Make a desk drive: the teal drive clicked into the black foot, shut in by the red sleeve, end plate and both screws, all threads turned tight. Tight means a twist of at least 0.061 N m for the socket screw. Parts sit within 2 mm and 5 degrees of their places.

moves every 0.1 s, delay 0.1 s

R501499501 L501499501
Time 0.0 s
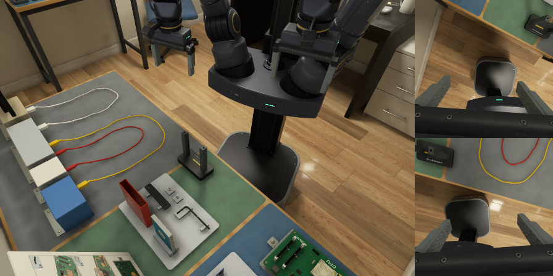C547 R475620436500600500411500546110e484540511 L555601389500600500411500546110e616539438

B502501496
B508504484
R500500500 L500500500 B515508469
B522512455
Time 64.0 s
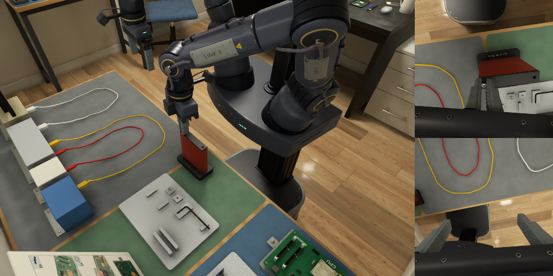C547 R449620448500600500443500582110e492540510 L484646394500600500544500410007e548551369

hold
hold
hold
hold
L501500500500475500500
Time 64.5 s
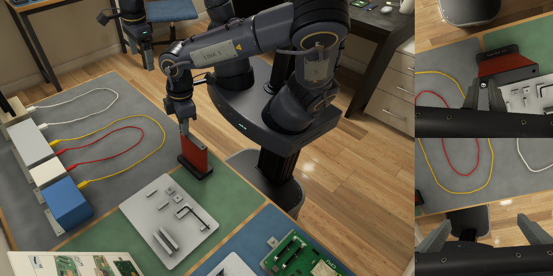C547 R449620448500600500443500582110e492540510 L484646394500600500537500407014e548552368

L501500500500450500500
L501500500500439500500
L501500501500438501500
L501500500500438500500
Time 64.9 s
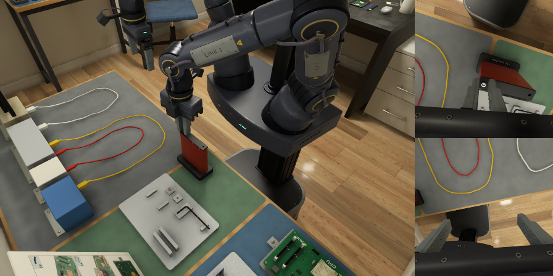C547 R449620448500600500443500582110e491540510 L483646394500600500587500451014e549549372

L501500500500439500500
L501500500500438500500
L502500501500439500500
L501500501500438500500
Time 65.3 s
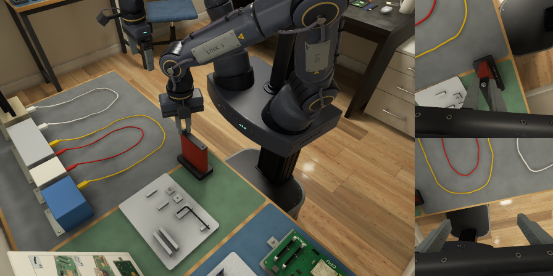C547 R449620448500600500443500582110e491540510 L484646394500600500593500536014e549546378

L501500500500438500500
L501500500500438500500
L501500500500439500500
L501500500500437500500
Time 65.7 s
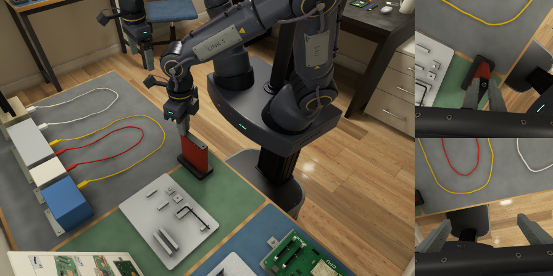C547 R449620448500600500443500582110e491540510 L484646394500600500530500595014e548544384

L501500500500439500500e497495518
L501500501500439500500
L501500501500438500500
L501500500500439500500
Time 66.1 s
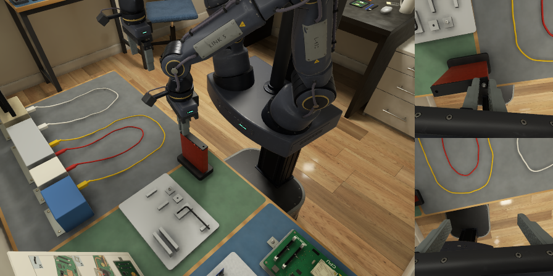C547 R449620448500600500443500582110e491540510 L484646394500600500444500583014e547542391

L501500500500439500500
L501500500500438500500
L501500500500440500500
L502500500500440500500
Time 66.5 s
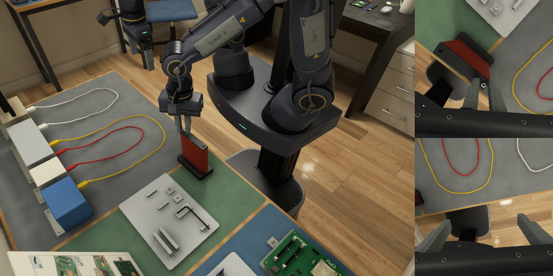C547 R449620448500600500443500582110e491540510 L483646394500600500400500508014e546541398

L502500500500439500500
L501500500499439500500
L501500500499438500500
L501500501500438500500
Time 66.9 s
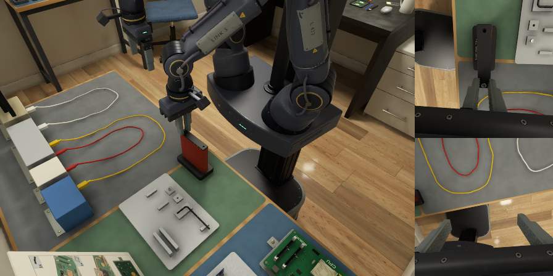C547 R449620448500600500443500582110e491540510 L484646394500600500431500428014e545540406

L501500500500443500486
L501500500500459500500
L501500500500477500500
L502500500500491500500
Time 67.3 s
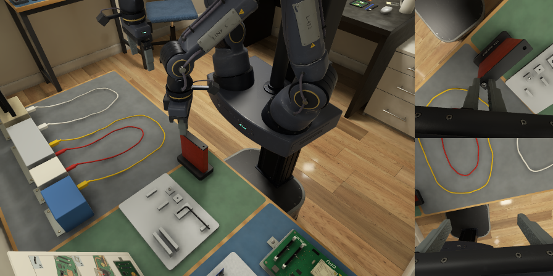C547 R449620448500600500443500582110e491540510 L483646394500600500494500400008e543541415

hold
hold
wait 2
L502501500500525500500
L502501500500550500500
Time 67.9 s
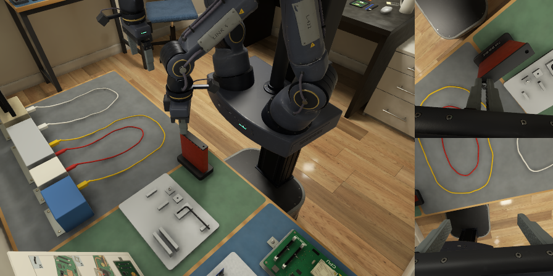C547 R449620448500600500443500582110e491540510 L483646394500600500499500400007e543541416

L502502500500560500500
L501503500500561500500
L501503500500562500500
L501504500500561500500
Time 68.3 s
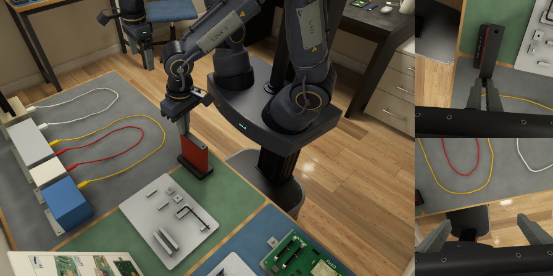C547 R449620448500600500443500582110e491540510 L483646394500600500428500431007e545540407

L501504500500563500500
L501504500500563500500
L501504500500563500500
L501504500500563500500
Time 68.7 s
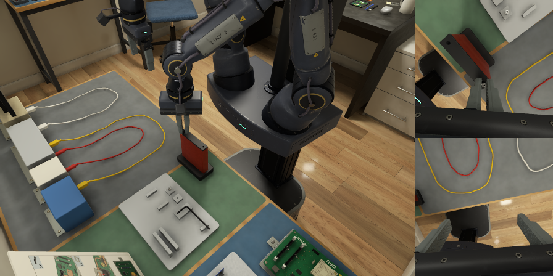C547 R449621448500600500443500582110e491540510 L484646394500600500401500511007e546540399

L501504500500563500500
L501504500500562500500
L501504500500564500500
L501504500500563500500
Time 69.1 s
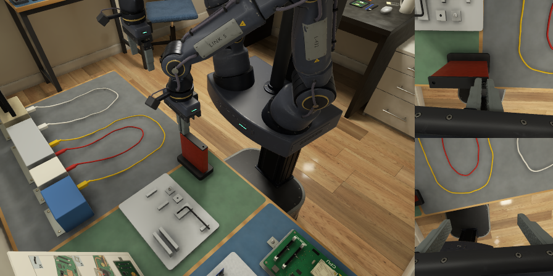C547 R449620448500600500443500582110e491540510 L484646394500600500447500585007e547542391

L501504500500562500500
L501504500500562500500
L501504500500562500500
L501504500500563500500
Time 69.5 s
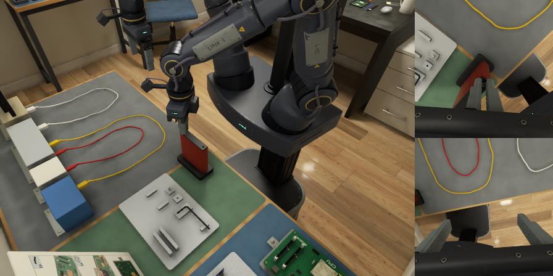C547 R449620448500600500443500582110e491540510 L484646394500600500532500595007e548544384

L501504500500563500500
L502504500500563500500
L502504499500562500500
L501504500500563500500
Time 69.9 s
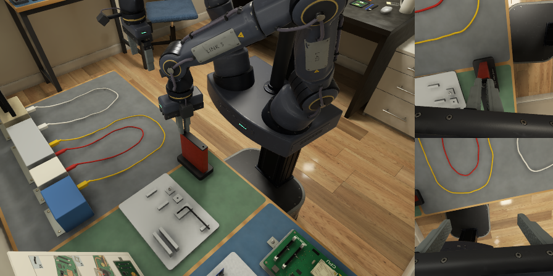C547 R449620448500600500443500582110e491540510 L484646394500600500594500534007e548546378

L501504499500563500500
L501504500500563500500
L501504500500564500500
L501504500500559500511
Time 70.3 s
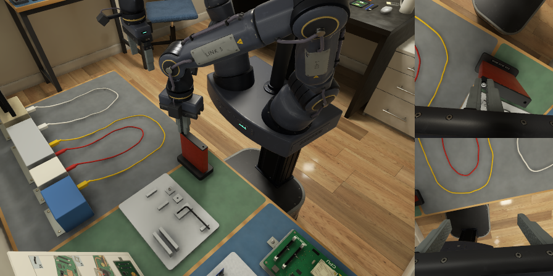C547 R449620448500600500443500582110e491540510 L484646394500600500586500448008e548549372

L501502500500542500500
L501500500500525500500
L501500500500511500500
hold
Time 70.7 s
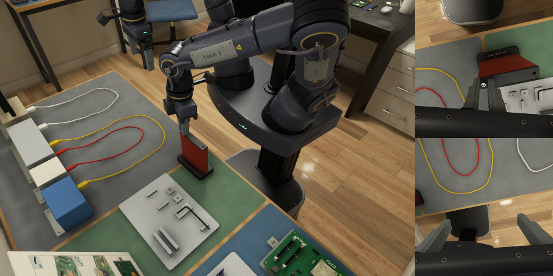C547 R449621448500600500443500582110e491540510 L484646394500600500540500408018e549552368

L501500500
hold
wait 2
L501485500500499500500
L500473498500496500497
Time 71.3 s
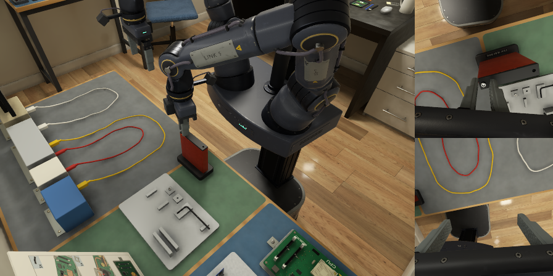C547 R449620448500600500443500582110e492540510 L484646394500600500537500407019e549552368

L498479493500483500500
L497495488500470500500
L496509485500463500500
L495514484500462500500
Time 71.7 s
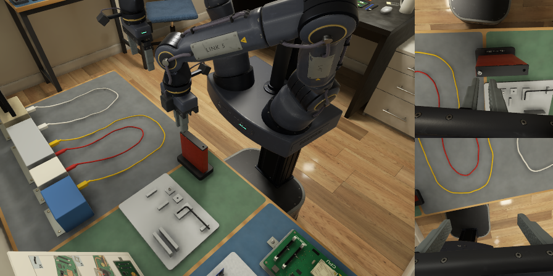C547 R449620448500600500443500582110e492540510 L482639390500600500563500422016e551550369

L496516484500462500500
L496516484499462501500
L496515484499462501500
L496515484500462500500
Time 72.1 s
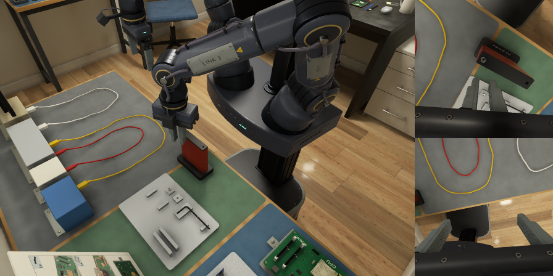C547 R449620448500600500443500582110e491540510 L480646383500600500595500468016e549550370

L496516484500463500500
L496516484500463500500
L496516484500462500500
L495515484500461500500
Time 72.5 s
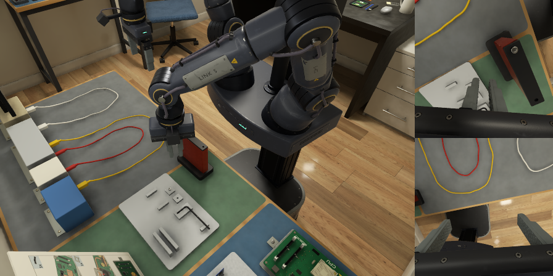C547 R449620448500600500443500582110e492540510 L478653376500600500597500522016e544552370

L496516484499462500500
L496516484499461500500
L496516484500462501500
L496515484500463501500
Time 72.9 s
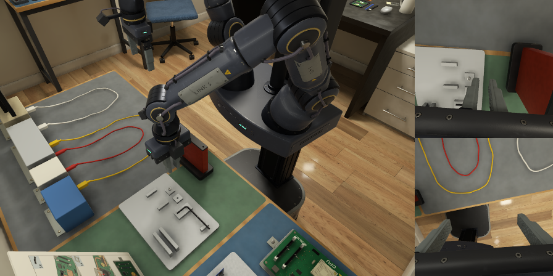C547 R449620448500600500443500582110e492540510 L476660369501600500570500571016e539554371

L496515484500463500500
L496514485500464500500
L497512488500470500500
L498508492499479500500
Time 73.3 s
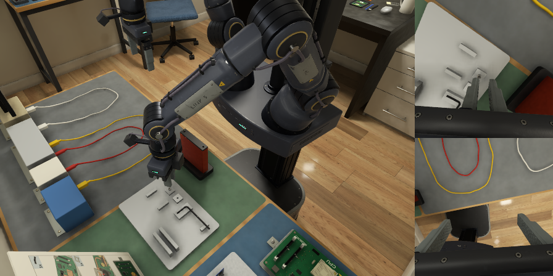C547 R449620448500600500443500582110e492540510 L474667363500600500525500597016e534557372

L499504496499489500500
hold
hold
hold
L501505501
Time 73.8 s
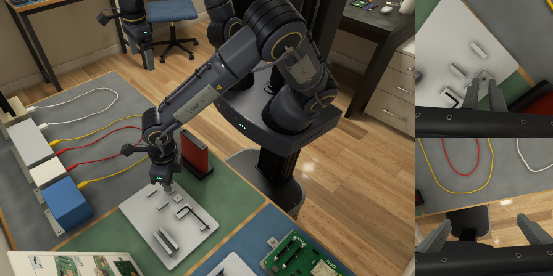C547 R449620448500600500443500582110e492540510 L473668361500600500512500599016e531558372

L501511501
L501513500
L501510500
hold
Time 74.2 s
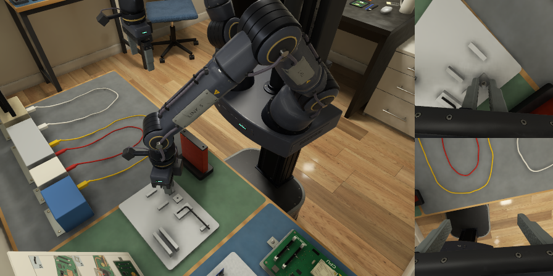C547 R449620448500600500443500582110e492540510 L473673361501600500512500599016e530560372

hold
hold
L501500500500501500484
hold
hold
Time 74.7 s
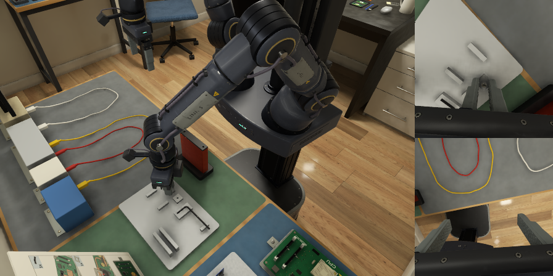C547 R449620448500600500443500582110e492540510 L473674361501600500512500599016e529561372

L500499501
hold
hold
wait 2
L502484501500498501500
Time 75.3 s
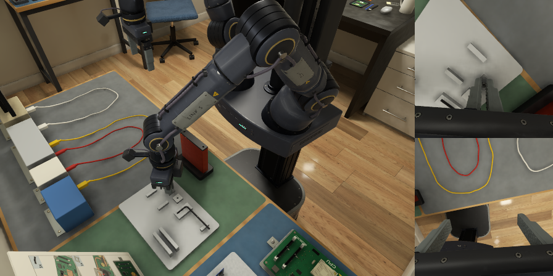C547 R449620448500600500443500582110e492540510 L473674361501600500513500599007e529561372

L503470501500494501500
L505468503500482500500
L509476506501469499500
L510482508500463500500
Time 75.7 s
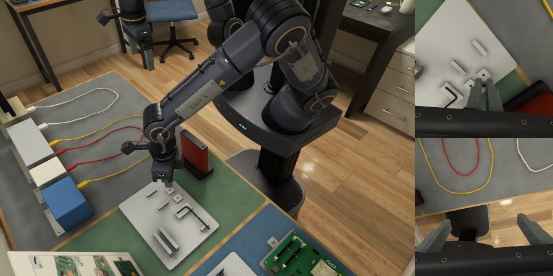C547 R449620448500600500443500582110e492540510 L474665362500600500501500600007e534556374

L511486508500461500500
L511488508500462500500
L511488508500462500500
L511487507500462500500
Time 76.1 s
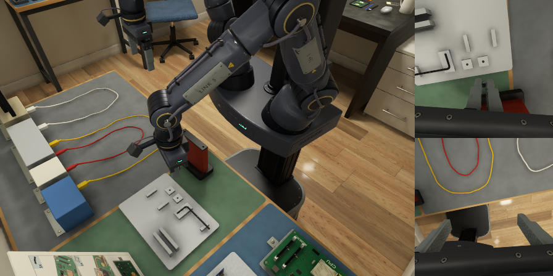C547 R449620448500600500443500582110e492540510 L478658365500600500448500585007e537550381

L511487507500461500500
L511487508500461500500
L511488508500461500500e507491519
L511487507500461500500
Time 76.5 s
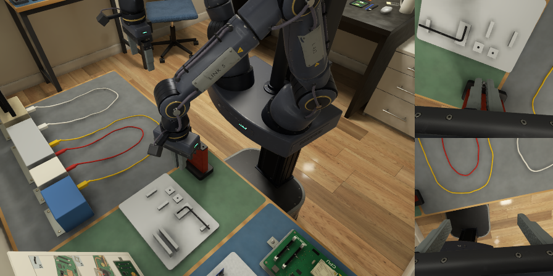C547 R449620448500600500443500582110e491540510 L482653368500600500411500545007e541546387

L511487508500461500500
L511487508500462500500
L511488508500461500500
L511488507500461500500
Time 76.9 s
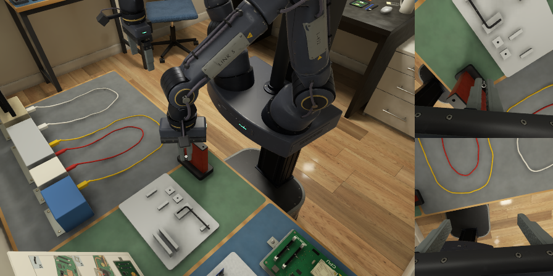C547 R449620448500600500443500582110e492540510 L487648371500600500401500490007e545542395

L512488507500461500500
L511487507500462500500
L511487508500462500500
L511488508500461500500
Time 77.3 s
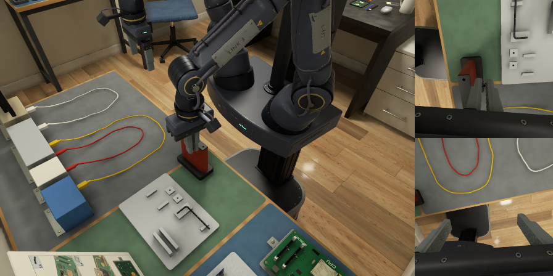C547 R449620448500600500443500582110e491540510 L491643374500600500421500438007e550539401

L511488507500461500500
L511489507500461500500
L510490507500461500500
L509494506500461499500
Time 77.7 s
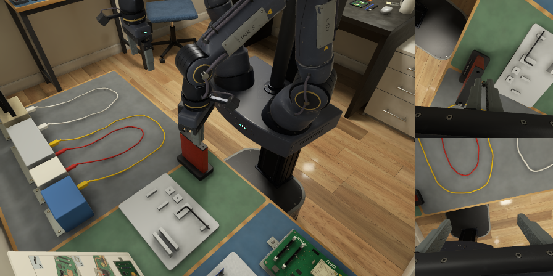C547 R449620448500600500443500582110e491540510 L495638377500600500466500406007e554537406

L507499505500464499500
L504503503500471500500e491502521
L502505501500479500500e487504522
L501504500500489500500e490503514
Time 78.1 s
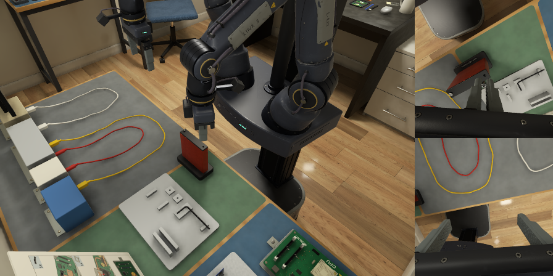C547 R449620448500600500443500582110e491540510 L498637379500600500518500402007e554537414

hold
hold
hold
L501507500e492502505
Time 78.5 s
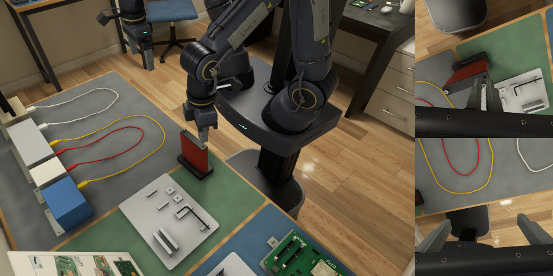C547 R449620448500600500443500582110e491540510 L498638379500600500527500404007e552538417

L502514499e485505509
L502514499
L501510499
L501507500
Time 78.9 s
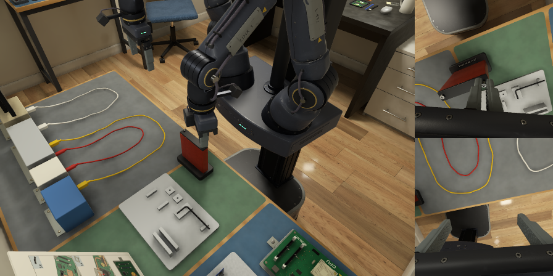C547 R449621448500600500443500582110e491540510 L498643379501600500527500404007e547539419

L501506500
hold
hold
hold
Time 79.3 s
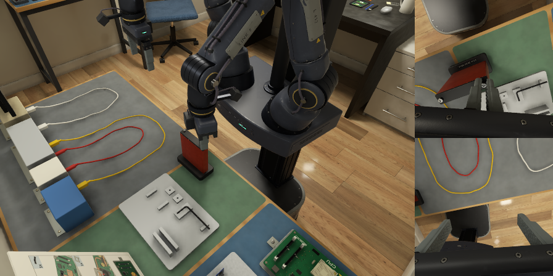C547 R449620448500600500443500582110e491540510 L498645379500600500527500404007e546540419

L502500500500523500500
L502500500500546500500
L502500500500557501500
L502500500500556501500
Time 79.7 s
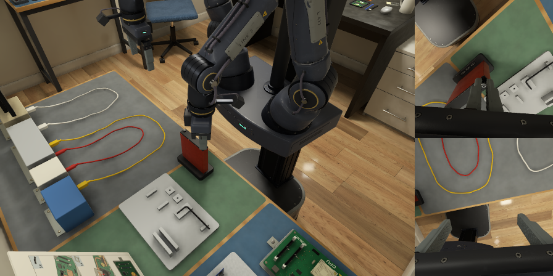C547 R449620448500600500443500582110e491540510 L498645379500600500485500401007e548539415

L501500500500557500500
L501500500500557500500
L501500500500557500500
L501500500500557500500
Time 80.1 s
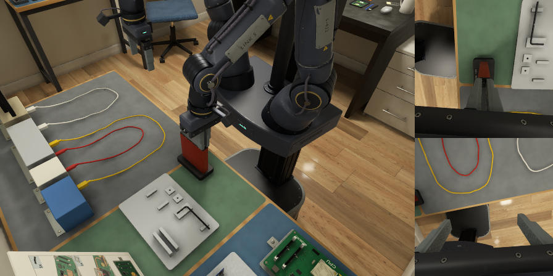C547 R449620448500600500443500582110e491540510 L498645379500600500416500445007e553537405

L501500500500556500500
L501500500500558500500
L501500500500558500500
L501500500500557500500
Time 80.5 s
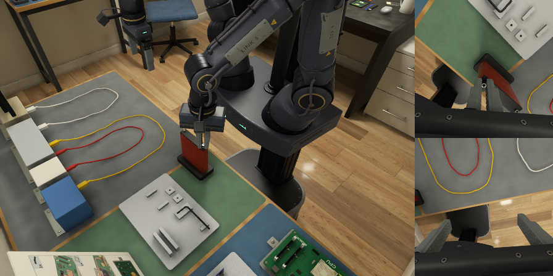C547 R449620448500600500443500582110e491540510 L498645379500600500403500524007e557538397

L501500500500558499500
L501500500500557500500
L501500500500556500500
L501500500500557500500
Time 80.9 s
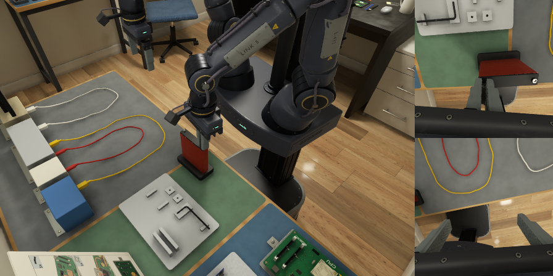C547 R449620448500600500443500582110e491540510 L498645379500600500454500589007e559539391

L501500500500557500500
L501500500500557500500
L501500500500558500500
L501500500500558500500
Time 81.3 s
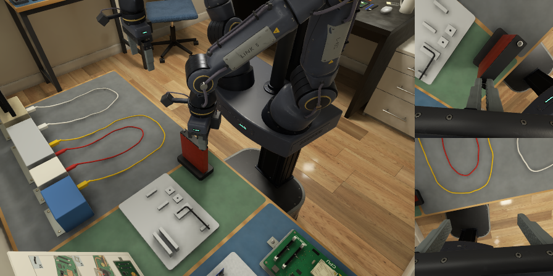C547 R449620448500600500443500582110e491540510 L498645379500600500533500594007e560540386

L501500500500558500500e502502494
L501500500500558500500
L501500500500557500500
L501500500500557500500
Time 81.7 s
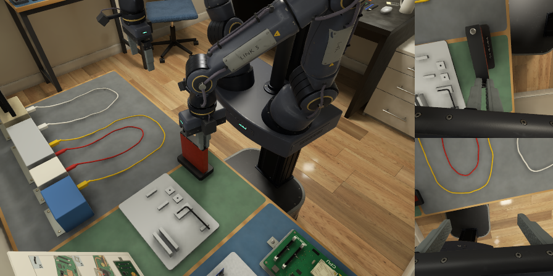C547 R449620448500600500443500582110e491540510 L498646379500600500593500537007e561541383

L501500500500557500500
L501500500500557500500
L501500500500557500500
L501500500500554500510
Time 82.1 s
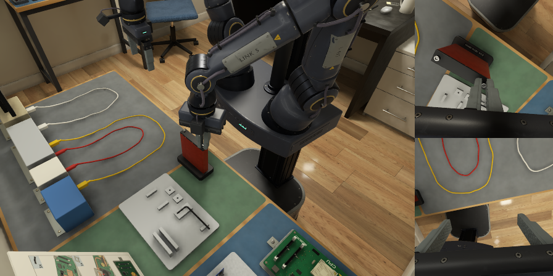C547 R449620448500600500443500582110e491540510 L498646379500600500590500457007e562542379

L501500500500539500507
L501500500500521501500
L501500500500509501500
hold
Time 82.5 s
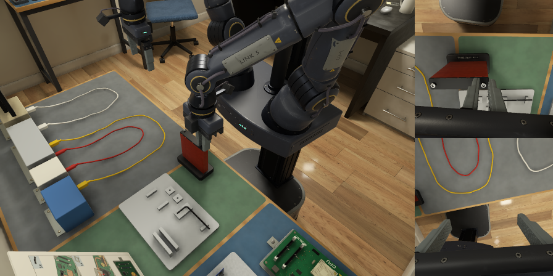C547 R449620448500600500443500582110e491540510 L498646379500600500559500419014e563543376

hold
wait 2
L501499500500475500500
L501499500500451500500
L501499501500440500500
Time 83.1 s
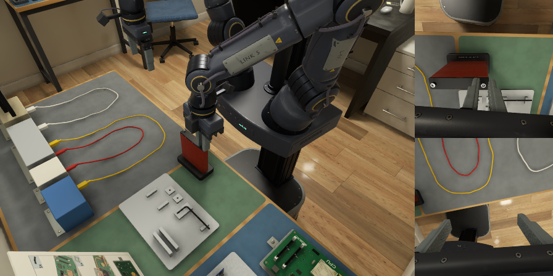C547 R449620448500600500443500582110e491540510 L498646378500600500569500427014e563543377

L501499501500438500500
L501499500500438500500e495495512
L501500500500438500500
L500500501500438500500
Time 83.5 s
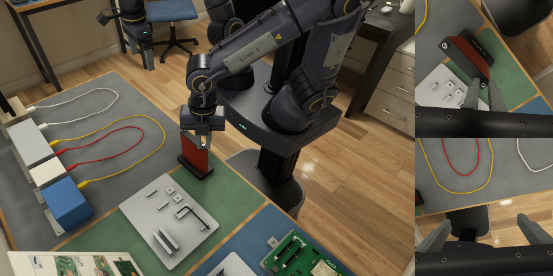C547 R449620448500600500443500582110e491540510 L498646378500600500600500506014e562541381

L501500501500439500500
L501499500500439500500
L501499500500438500500
L501499500500438500500
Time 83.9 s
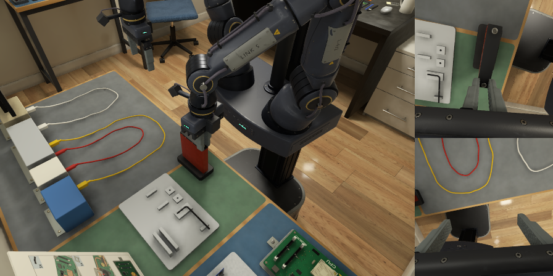C547 R449620448500600500443500582110e491540510 L498646379500600500557500582014e560540385

L501499501500438500500
L501500501500438500500
L501500501500438500500
L501500500500438500500
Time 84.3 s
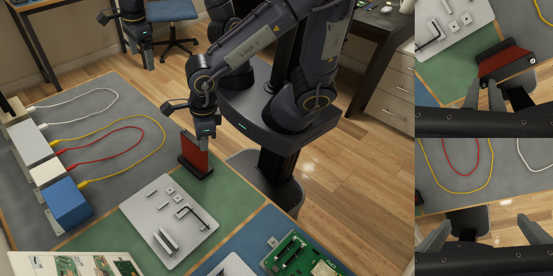C547 R449620448500600500443500582110e491540510 L498646379500600500473500596014e559539389

L501499500500438500500e494498516
L501499500500439500500
L501499501500439500500
L501500501500439500500
